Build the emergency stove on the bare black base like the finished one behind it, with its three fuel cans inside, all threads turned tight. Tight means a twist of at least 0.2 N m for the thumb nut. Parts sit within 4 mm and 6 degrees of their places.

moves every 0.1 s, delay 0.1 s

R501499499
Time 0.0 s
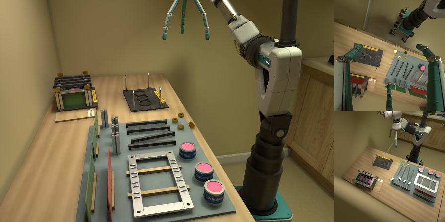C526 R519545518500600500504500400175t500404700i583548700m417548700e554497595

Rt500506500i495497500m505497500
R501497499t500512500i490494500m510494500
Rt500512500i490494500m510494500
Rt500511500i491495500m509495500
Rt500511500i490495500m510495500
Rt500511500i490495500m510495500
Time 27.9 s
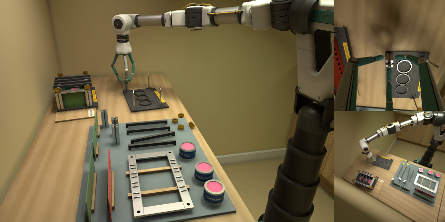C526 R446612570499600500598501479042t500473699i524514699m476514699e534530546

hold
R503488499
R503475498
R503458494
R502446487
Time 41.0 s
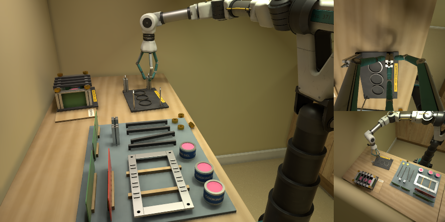C526 R477612580497600501597503476031t500479700i520512700m481511700e567521570

Rt500506500i495497500m505497500
Rt500501500i499499500m505497500
Rt500503499i497497499m503498499
Rt500508497i491494497m508496497
Rt500513496i486491495m511493495
Rt500510497i489493496m509495497
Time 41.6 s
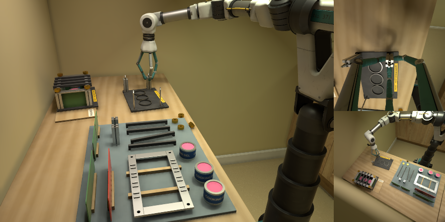C526 R477612580497600501597503476024t500482700i518510700m485509700e567521570

Rm508495497
hold
Ri490492496
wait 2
R502498499500498500500
R502498499500496500500
R501498499500495500500t500510497i490491496m509495497
R501498499500495500500t500508498i492493497m507496498
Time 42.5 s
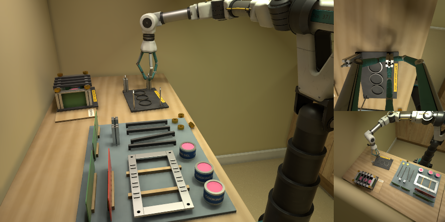C526 R477612580497600501598503479022t500483700i516511700m486508699e567521570

Rt500503499i497498499m502499499
Rt500499500i501500500m499500500
Rt500498500i501501500
Rt500498500i502501500m498501500
Rt500498500i502501500m498501500
Rt500495500i505502500m495503500
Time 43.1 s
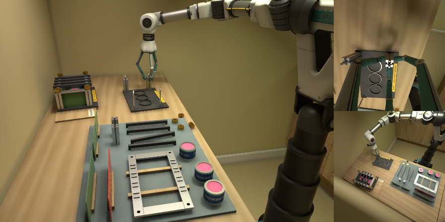C526 R476612580497600501598503482027t500480700i518512700m484509700e567521570

Rt500492500i507503500m492505500
Ri505502500
hold
R502498499
hold
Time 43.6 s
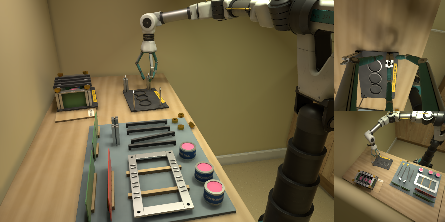C526 R476612580497600501598503482044t500472700i525515700m476514700e567521570

hold
Ri500499500
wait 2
R501488499
R501477498i499500500m501500500
R500465494
R500459487500499500500
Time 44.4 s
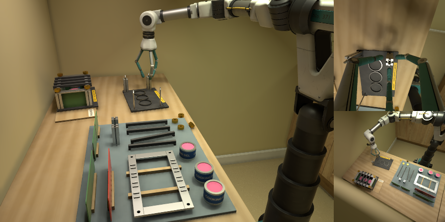C526 R476606579497600501598503482043t500472700i524514700m476514700e568520570

R496461469500497500500
R492468450500494500500
R488480432500489500500
R486489422500485499500e475506489
R485496417500482499500e469508485
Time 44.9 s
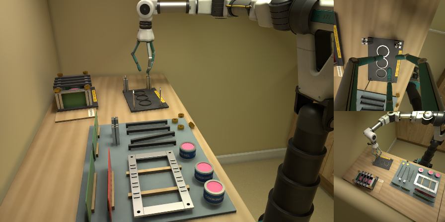C526 R473595563497600501600503491043t500472700i524514700m476514700e566520570

R485498416500480499500e466507482
R486500415500479499500e464509479
R486500415500478499500e461510475
R486501416500478499500e459513471
R485500416500478500500e457512467
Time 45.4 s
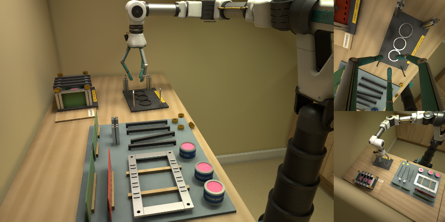C526 R466595528499600501598501520043t500472700i524514700m476514700e552523562

R486501416500479500500
R486500416500479500500
R486500416500479499500
R485500416500479499500
R485500416500480500500
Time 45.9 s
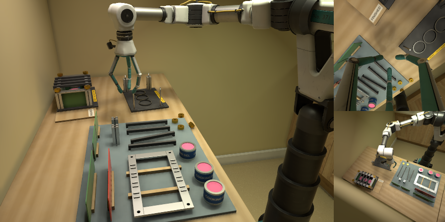C526 R459596490500600501586500551043t500472700i524514700m476514700e530528542

R486501417499483500500
R488505425499487500500
R490509437499492500500
R493514457
R497515475
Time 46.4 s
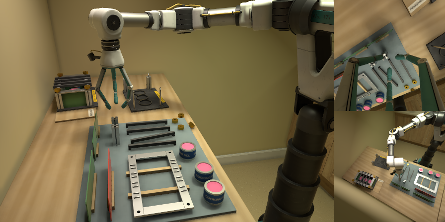C526 R453599462500600500575500566043t500472700i524514700m476514700e519530525

R500512489
R501506496500500501500
hold
hold
hold
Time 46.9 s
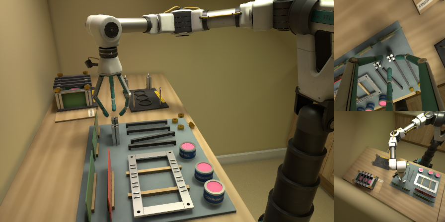C526 R452603458500600500575500566043t500472700i524514700m476514700e517532520

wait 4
R502499500
hold
hold
R501498500
hold
hold
R501505500
R501512500
R501520500
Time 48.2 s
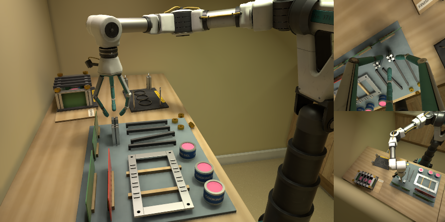C526 R452603458500600500575500566043t500472700i524514700m476514700e517532520

R501522500t500504500i497498500m502498500
R501520500t500506500i495497500m504497500
R502515499t500506500i495497500m504497500
R502509499t500506500i495497500m504498500
Rt500506500i495497500m504498500
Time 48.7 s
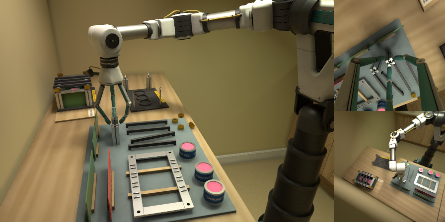C526 R452612459500600500575500566033t500478700i520511700m480512700e518536520

Rt500506500i495497500m504498500
Rt500501500i499499500m501500500
Rt500504498i494496498m506496498
Rt500509497i489494496m511493496
Rt500512496i485492494m515491495
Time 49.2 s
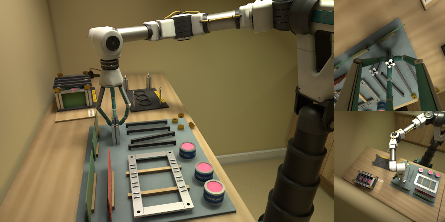C526 R452613458500600500575500566026t500482700i517509700m482511700e518537520

hold
R501493500m514491495
R501484501i490494497m513490495
R503470509m512489495
R506456521500499500500
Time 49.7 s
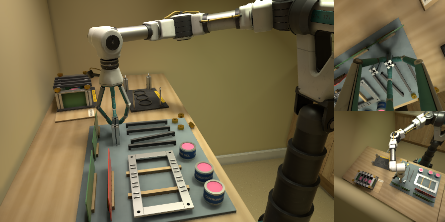C526 R452611459500600500575500566022t500483699i513508699m484511699e518535521

R509449538500498500500
R512449555500497500500
R515455568500496500500
R516462575500495500500
R517468579500495499500i490494496m512488494
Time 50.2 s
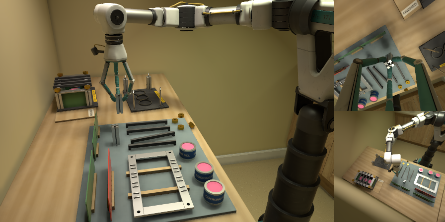C526 R455593475499600500573501568022t500483699i513508699m484511699e524528534

R517472579500495499500
R516478575501496499500
R514485565501497500500
R511495549501498500500
R507505531
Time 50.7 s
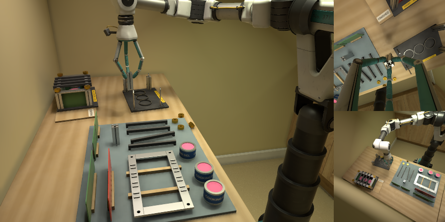C526 R462583507500600500569500573021t500483699i513508699m483510699e538523552

R504510515
Ri492494497
hold
hold
R502498499
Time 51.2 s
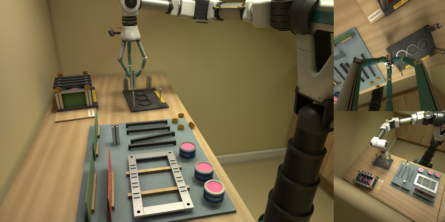C526 R463586515500600500568500573022t500483699i513508699m483510699e543523555

Rm512488495
hold
hold
R501499500499500500500i493494497
R500500502497500501500
R500502503
